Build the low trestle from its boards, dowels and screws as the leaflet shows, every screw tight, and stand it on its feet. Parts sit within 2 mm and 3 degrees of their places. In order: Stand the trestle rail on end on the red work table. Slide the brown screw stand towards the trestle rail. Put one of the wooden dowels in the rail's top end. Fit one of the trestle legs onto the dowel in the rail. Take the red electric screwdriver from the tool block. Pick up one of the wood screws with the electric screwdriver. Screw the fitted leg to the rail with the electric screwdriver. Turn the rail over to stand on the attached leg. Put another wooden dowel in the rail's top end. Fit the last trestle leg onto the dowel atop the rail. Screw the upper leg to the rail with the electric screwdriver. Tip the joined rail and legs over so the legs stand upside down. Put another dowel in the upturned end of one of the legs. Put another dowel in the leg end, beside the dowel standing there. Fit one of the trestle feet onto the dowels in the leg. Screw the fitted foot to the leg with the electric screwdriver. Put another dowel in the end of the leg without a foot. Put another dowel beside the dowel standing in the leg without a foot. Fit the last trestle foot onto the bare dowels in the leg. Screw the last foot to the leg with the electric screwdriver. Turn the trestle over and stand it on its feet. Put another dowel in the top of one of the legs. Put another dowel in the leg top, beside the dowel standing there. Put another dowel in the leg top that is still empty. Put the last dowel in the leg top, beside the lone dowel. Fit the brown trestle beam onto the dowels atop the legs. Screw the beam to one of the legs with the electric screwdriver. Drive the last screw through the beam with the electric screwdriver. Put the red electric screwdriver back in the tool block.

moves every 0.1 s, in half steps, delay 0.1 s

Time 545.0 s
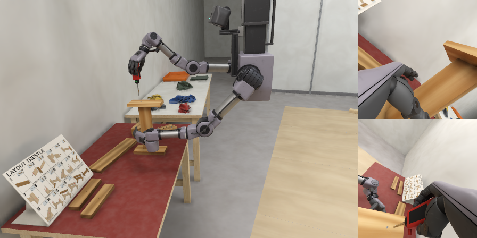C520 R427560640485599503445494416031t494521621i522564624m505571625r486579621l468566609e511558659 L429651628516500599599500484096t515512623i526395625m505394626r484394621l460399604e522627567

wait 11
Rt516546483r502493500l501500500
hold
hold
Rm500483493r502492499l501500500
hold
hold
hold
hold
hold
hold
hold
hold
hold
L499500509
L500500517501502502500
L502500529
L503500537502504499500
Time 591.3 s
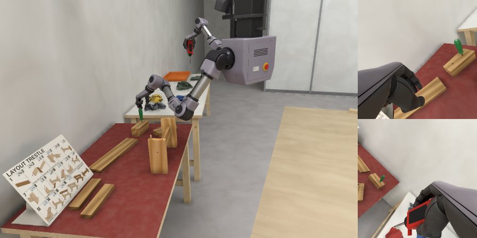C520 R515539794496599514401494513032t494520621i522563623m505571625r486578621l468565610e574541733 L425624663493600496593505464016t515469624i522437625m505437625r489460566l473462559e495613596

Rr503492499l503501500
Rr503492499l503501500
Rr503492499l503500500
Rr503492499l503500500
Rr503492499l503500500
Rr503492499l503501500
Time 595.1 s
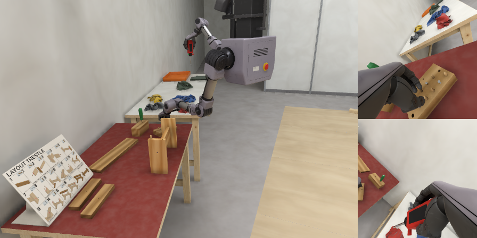C520 R514539794496599514401494512032t494520621i522563623m505571625r486578621l468566610e574541733 L458677714493600502545505411016t515469624i522437625m505437625r489460566l473462559e527623633

Rr503492499l503500500 L501526502
Rr503492499l503500500 L498528501501500502500
Rr503492499l503501500 L498526501
Rr503492499l503501500 L500520500
Rt517547483r503492499l503501500 L501512502
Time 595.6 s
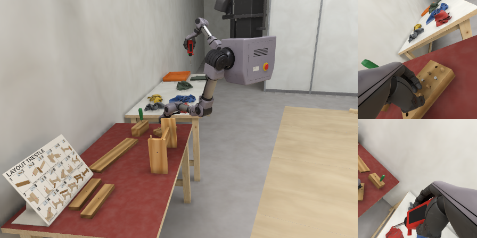C520 R514539794496599514401494512032t494520621i522563623m505571625r486578622l468566610e574541733 L458684714492600502545506411016t515469624i522437625m505437625r489460566l473462559e526623634

Rr503492499l503500500
Rr503492499l503500500
Rr503492499l503500500 Lt500498500i500501500m500501501
Rr503492499l503500500 Lt500495500i500504500m500504501
Rr503492499l503500500 Lt500495500m500504500
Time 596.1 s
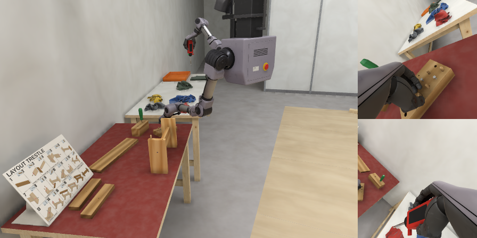C520 R514539794496599514401494512032t494520621i522563623m505571625r486578622l468566610e574541733 L458684714492600503545506411014t515468624i522438625m505439625r489460566l473462559e526623634

Rr503492499l503501500 Lt500495500i500505500m500506500
Rr503492499l503501500 Lt500495500i500505500m500505500
Rr503492499l503501500 Lt500495500i500505500m500505500
Rr503492499l503500500 Lt500500499i500505500m500501500
Rr503492499l503500500 Lt500497499i500502500m500502499
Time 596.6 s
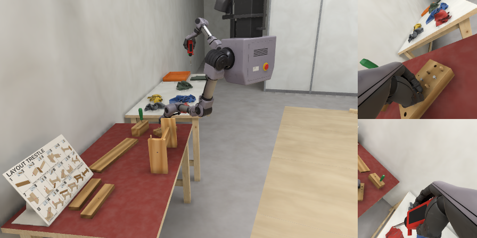C520 R514539794496599514401494512032t494520621i522563623m505571625r486578622l468566610e574541733 L458685714492600502545506411001t515462625i521445625m505446626r489460566l473462559e526623634

Rr503492499l503500500 Lt501493498i500501499m500504498r500500499l500500499
Rr503492499l503500500 Lt501490498i500501499m500505498r500500497l500500497
Rr503492499l503500500 Lt500492498m500504498
Rr503492499l503500500 Li500502499r500500497l500500498
Rr503492499l503501500 Lt500494498r500500497l500500498
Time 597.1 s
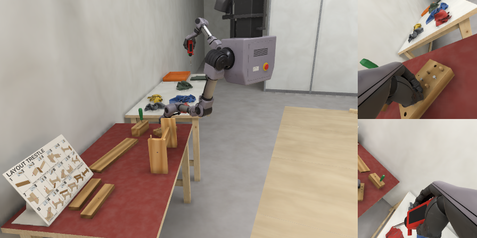C520 R514539794496599514401494512032t494520621i522563623m505571625r486578622l468565610e574541733 L458685714492600502545506411000t515460625i521446625m505446626r489460563l473462557e526623634

Rr503492498l503501500 Lm500505498l500500498
Rt518547483r503492498l503501500 Lr500499498l500499498
Rm500484494r503492499l503500500
Rr503492499l503500500
Rr503492499l503500500 Li500501500r500499499l500500499
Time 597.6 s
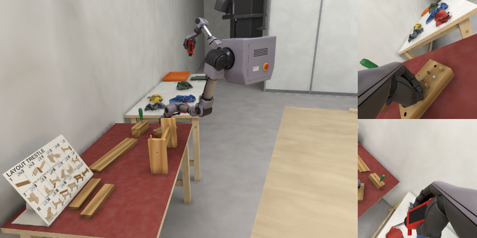C520 R514539794496599514401494512032t494520621i522563623m505571625r486578621l468566610e574541733 L458685714492600502545506411000t515460625i521447625m505446626r488459560l473461554e526623634

Rr503492499l503500500
Rr503492499l503500500
Rr503492499l503500500
Rr503492499l503501500 L498494501
Rr503492499l503501500 L498474501
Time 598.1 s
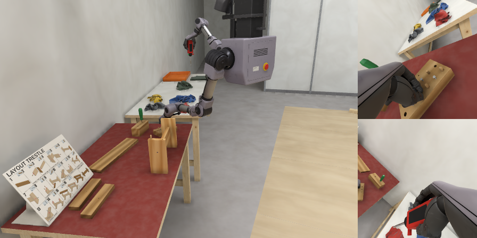C520 R514539794496599514401494512032t494520621i522563623m505571625r486578621l468565610e574541733 L458684714492600502545506411000t515460625i521446625m505446626r488458559l473461553e526623634

Rr503492499l503500499 L500450500
Rr503492499l503500499 L502424499
Rr503492499l503500500 L502406495500498500500
Rr503492499l503501500 L505398485499496498500t500493498i500502499m500506497r500500499
Rr503492499l503501500 L509396478499492498500t500492497l500499499
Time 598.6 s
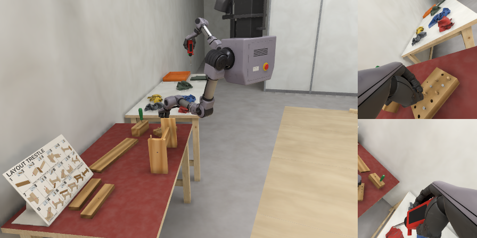C520 R514539794496599514401494512032t494520621i522563623m505571625r486578622l468565610e574541733 L458667713491600503545506411000t515460624i521446625m505446626r488458559l473461553e528624633

Rr503492499l503501500 L509396473498492501500r500499498
Rr503492499l503501500 L511394473498492501500t500492497r500499498l500499498
Rr503492499l503500500 L511396473499492498500t501491497i500503499m500505497
Rr503492499l503500500 L511398473499490498500r500500499
Rr503492499l503500500 L508410476500492500500
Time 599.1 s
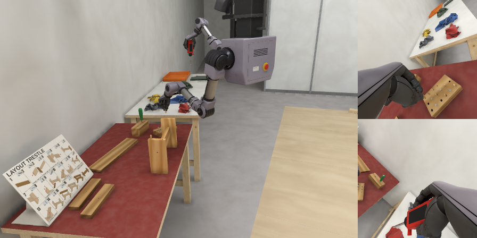C520 R514539794496599514401494512032t494520621i522563623m505571625r486578622l468566610e574541733 L461640706491600502552506415000t516459624i521446625m505446626r488457556l472460551e530624632

Rr503492498l503501500 L508426480500494500500
Rr503492498l503501500 L505450485
Rt517547483r503492499l503501500 L503468490499498498500t500493498m500505498
Rr503492499l503500500 Lt500494498i500502499
Rr503492499l503500500 L500496500498498501500m500504498r500500501l500500501
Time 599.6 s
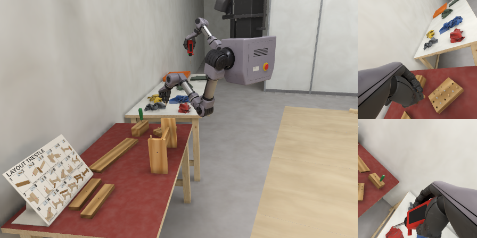C520 R514539794496599514401494512032t494520621i522563623m505571625r486578621l468566610e574541733 L463626702492600502555507417000t516459624i521446625m505446626r488457556l472460551e529623635

Rr503492499l503500500 Lt500494498
Rr503492499l503500500 L499500503500500500500r500501502
Rr503492499l503500500 Ll500501501
Rr503492499l503500500
Rr503492499l503501500 B499500500
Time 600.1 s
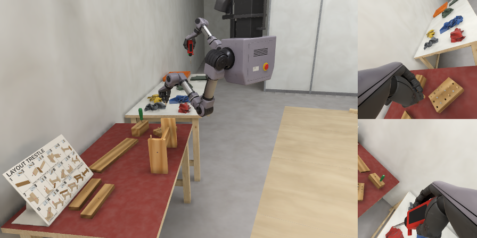C520 R514539794496599514401494512032t494520621i522563623m505571625r486578621l468565610e574541733 L462626702491600502556506417000t516459624i521446625m505446626r488458558l472461552e529623636

Rr503492499l503501500 L500500500 B496503499
Rr503492499l503501500 B491507497
Rr503492499l503500500 B485512495
Rr503492499l503500500 B478517493
Rr503492499l503500500 B472522491
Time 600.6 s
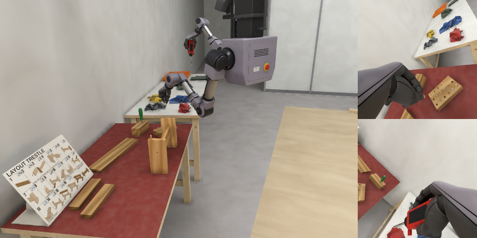C520 R516539789496599514401494513032t494520621i522563623m505571625r486578622l468566610e575541729 L463626698491600502555506417000t516459624i521446625m505446626r488458558l473461553e528623632

Rr503492499l503500500 B468526489
Rr503492499l503500500 B463530488
Rr503492499l503500500 B458533487
Rt518547483r503492499l503500500 B454536485
Rr503492499l503501500 B451539484
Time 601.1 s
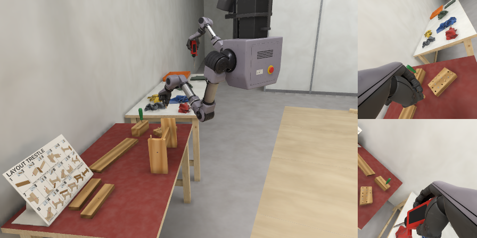C520 R521539768497599514402494517032t494520621i522563623m505571625r486578622l468565610e577541707 L464626679491600502551506414000t516459624i521446625m505446626r488458558l473461553e527623612

Rr503492499l503501500 B448542483
Rr503492499l503501500 B446544482
Rr503492499l503500500 B444546481
Rr503492499l503500500 B441548481
Rr503492499l503500500 B441547481
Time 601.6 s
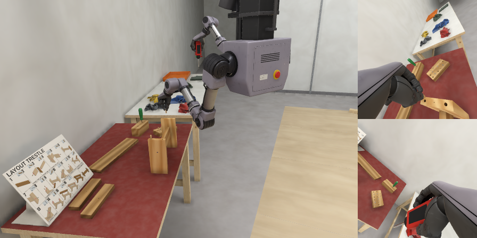C520 R528539737498599515403494524032t494520621i522563623m505571625r486578622l468566610e580541673 L465626652492600503546506411000t516459624i521446625m505446626r488458558l473461553e524623581

Rr503492499l503500500 B441547481
Rr503492499l503500500 B442546481
Rr503492499l503500500 B443546481
Rr503492499l503501500 B446544482
Rr503492499l503501500 B447543483
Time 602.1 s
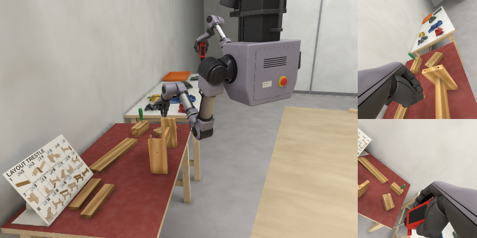C520 R532539703499599515405494530032t494520621i522563623m505571625r486578622l468565610e580541636 L464626622492600503539506408000t516459624i521446625m505446626r488458558l473461553e518623548

Rr503492499l503501499 B452539484
Rr503492499l503500499 B454537485
Rr503492498l503500500 B459532487
Rr503492498l503501500 B463529488
Rr503492499l503501500 B469525489
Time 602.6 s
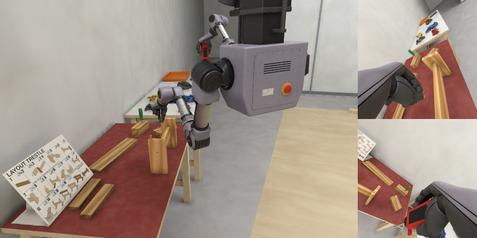C520 R534539675499599515407494536032t494520621i522563623m505571625r486578621l468565610e578541604 L461626598492600503534506406000t516459624i521446625m505446626r488458558l473461553e510623520

Rr503492499l503500500 B474521491
Rr503492499l503500500 B480516494
Rr503492499l503500500 B485512495
Rr503492499l503501500 B490507497
Rr503492499l503501500
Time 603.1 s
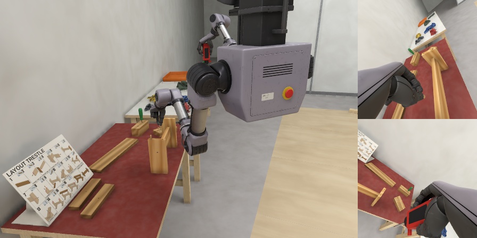C520 R534539662500599515408494538032t494520621i522563623m505571625r486578622l468565609e576541589 L460626587492600504532506405000t516459624i521446625m505446626r488458558l473461553e506623506

Rr503492499l503501500
Rr503492499l503500500
Rr503492499l503500500
Rr503492499l503500500
Rr503492499l503501500
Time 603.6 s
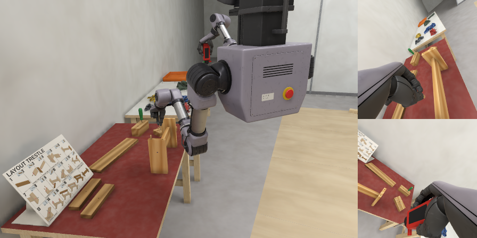C520 R534539662500599515408494538032t494520621i522563623m505571625r486578622l468565610e576541587 L460626587492600504532506405000t516459624i521446625m505446626r488458558l473461553e506623505

Rr503492499l503501500
Rr503492499l503501500
Rr503492499l503500500
Rr503492499l503500500
Rr503492499l503500500
Rr503492498l503500500 L504502488500496500500
Rr503492498l503500500 L510506469500490500500
Rr503492499l503501500 L516510450499486498500
Rr503492499l503501500 L517512441499484498500
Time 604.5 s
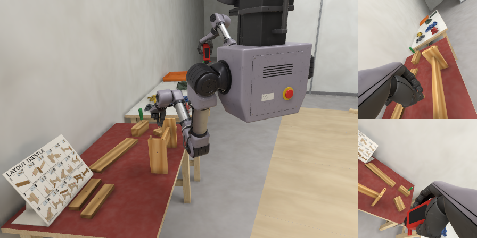C520 R534539662500599515408494538032t494520621i522563623m505571625r486578621l468565610e576541587 L461627583492600504536506407000t516459624i521446625m505446626r488458558l473461553e508624503

Rr503492499l503501500 L513510448500486500500
Rr503492499l503500500 L511506464498490501500t500493498m500505498
Rr503492499l503500500 L507502483498494501500t500494498m500504498
Rr503492499l503500500
Rr503492499l503500500 L500500500
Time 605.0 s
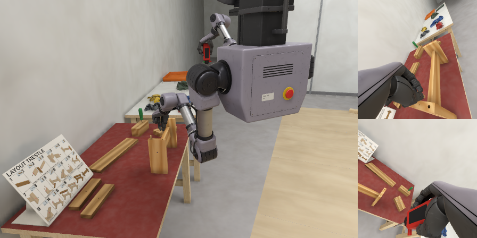C520 R534539662500599515408494538032t494520621i522563623m505571625r486578622l468565610e576541587 L464628573492600502545506411000t516459624i521446625m505446626r488458558l473461553e516626496

Rr503492499l503501500
Rr503492499l503501500
Rr503492499l503501500
Rr503492499l503500500
Rr503492499l503500500
Rr503492499l503500500
Rr503492499l503500500 L498506494
Rr503492499l503500500 L496514484
Rr503492499l503500500 L496520478
Rr503492499l503501500 L498522482
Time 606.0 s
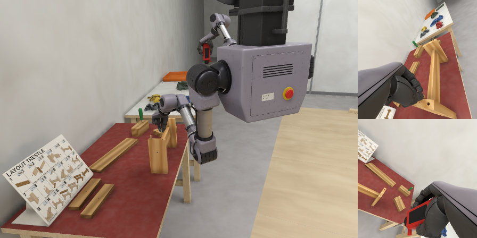C520 R534539662500599515408494538032t494520621i522563623m505571625r486578622l468565610e576541587 L464630571492600502545505411000t516459624i521446625m505446626r488458558l473461553e515627494

Rr503492499l503501500 L498518490502500499500
Rr503492498l503500500 L499516498
Rt517547483r503492498l503500499 L500512500
Rr503492499l503500499 L500510500
Rr503492499l503501500 L500508500
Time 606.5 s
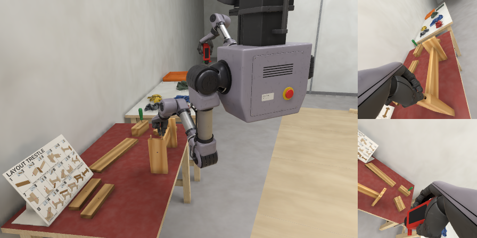C520 R534539662500599515408494538032t494520621i522563623m505571625r486578621l468565609e576541587 L463634569492600503545506411000t516459624i521446625m505446626r488458558l473461553e515628488

Rr503492499l503501500 L500508500
Rr503492499l503501500 L501508502
Rr503492499l503500500 L501508502
Rr503492499l503500500 L501508502
Rr503492499l503500500 L501510502t500492498
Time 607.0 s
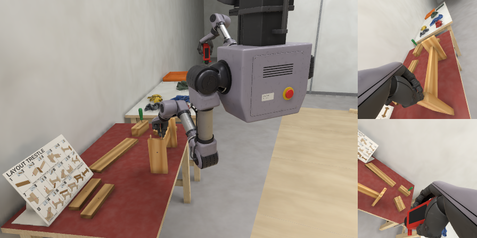C520 R534539662500599515408494538032t494520621i522563623m505571625r486578622l468566609e576541587 L463636569492600503545506411000t516460624i521447624m505446625r488458558l473461553e515628487

Rr503492499l503500500 Lt500491497m500504499r500500499l500499500
Rr503492499l503500500 Lr500499499l500499499
Rr503492499l503500500 L501502502r500499498
Rr503492499l503501500 L501498502m500504498
Rr503492499l503501500 L501496502l500500499
